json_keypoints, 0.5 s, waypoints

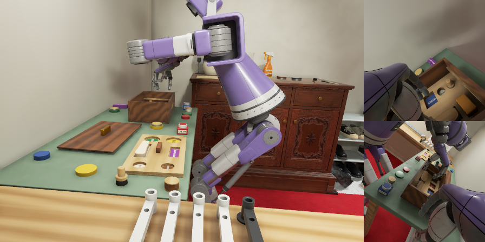R 360 -377 932, 0 0 -100, 0 100 0, 26, tips 15 26 124, 24 67 126, 6 67 125, -10 40 66. L 337 -118 900, 2 -2 -100, -100 2 -2, 44, tips 15 -8 125, 21 -68 127, 4 -67 126, -10 -40 66. Base. Camera 123 1139 1072, 8 -96 -27, -100 -9 4
{"right": {"points": [360.3, -376.9, 1052.2, 360.5, -400.3, 932.3, 360.3, -354.0, 932.2], "thumb": [14.8, 26.1, 124.1], "index": [23.7, 67.4, 125.8], "middle": [6.2, 67.2, 125.5], "ring": [-10.3, 40.1, 65.6]}, "left": {"points": [334.8, -115.5, 1019.9, 305.0, -117.0, 899.3, 369.1, -118.3, 900.6], "thumb": [14.8, -8.4, 124.6], "index": [20.8, -68.0, 127.2], "middle": [3.9, -66.9, 125.7], "ring": [-9.8, -40.3, 66.2]}, "base": [0.0, 0.0, 0.000]}

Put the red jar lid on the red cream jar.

{"right": {"points": [360.4, -376.9, 1052.1, 360.5, -400.3, 932.2, 360.3, -354.0, 932.1], "thumb": [14.9, 25.5, 124.0], "index": [23.6, 67.4, 125.8], "ring": [-10.3, 40.3, 65.2]}, "left": {"points": [335.1, -115.6, 1019.4, 305.0, -117.1, 898.8, 369.5, -118.4, 900.0], "thumb": [14.6, -8.6, 124.5], "index": [20.8, -70.9, 127.2], "middle": [3.5, -67.0, 125.7], "ring": [-9.5, -40.3, 66.4]}, "base": [-26.4, 16.1, 0.000]}
